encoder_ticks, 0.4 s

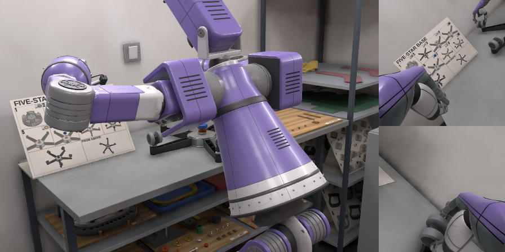R joints 118 30 -99 55 83 -46 19, 728 -193 89, 0 1 -100, 98 20 0, 44, tips 15 17 124, 24 76 126, 7 76 125, -10 40 61. L joints 90 107 -48 134 94 -59 19, 380 338 222, 0 0 -100, -97 24 0, 0, tips 14 -41 123, 22 -50 125, 4 -50 125, -13 -51 122. Torso joints 393. Base. Camera -798 804 582, 76 -58 -29, -61 -79 -4
3389,2391,924,2678,2997,1530,2262,44,15,17,124,24,76,126,7,76,125,-10,40,61,3076,3265,1505,3567,3122,1371,2266,0,14,-41,123,22,-50,125,4,-50,125,-13,-51,122,393,0,0,2048

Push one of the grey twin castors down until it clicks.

3383,2389,928,2678,3001,1533,2246,29,19,58,110,22,53,120,6,54,118,-10,41,57,3076,3264,1505,3566,3122,1371,2266,0,15,-44,123,21,-48,125,4,-49,124,-13,-51,122,393,0,0,2048
